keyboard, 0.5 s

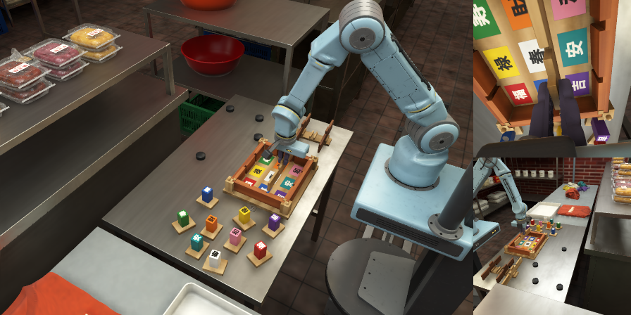R 172 831 938, 1 100 3, 87 0 -49, 7. Camera 938, 2 66 75, 100 -3 0

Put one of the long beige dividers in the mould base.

> a2 f7 s4 x7
